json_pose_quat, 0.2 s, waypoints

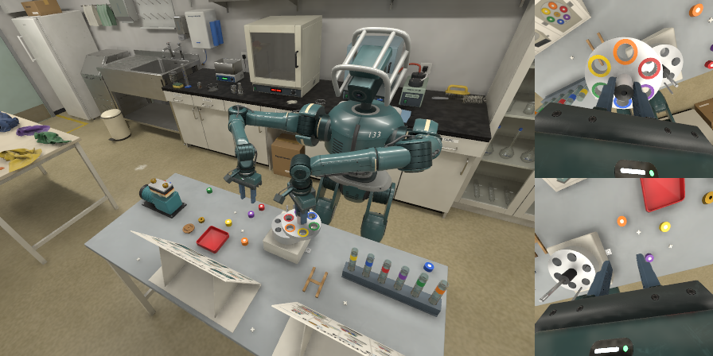R 407 -334 224, 12 -1 -99, -8 -100 0, 42. L 457 -80 278, 1 1 -100, -64 -77 -1, 28. Base. Camera 1017 163 943, -66 -42 -63, -49 87 -8
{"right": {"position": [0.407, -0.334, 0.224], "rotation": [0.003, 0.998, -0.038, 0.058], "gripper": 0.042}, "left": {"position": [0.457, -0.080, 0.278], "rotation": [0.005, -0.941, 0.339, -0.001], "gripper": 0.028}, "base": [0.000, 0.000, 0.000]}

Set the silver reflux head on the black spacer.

{"right": {"position": [0.413, -0.384, 0.209], "rotation": [0.010, 0.995, -0.088, 0.052]}, "left": {"position": [0.454, -0.085, 0.285], "rotation": [0.005, -0.937, 0.348, -0.003], "gripper": 0.000}}
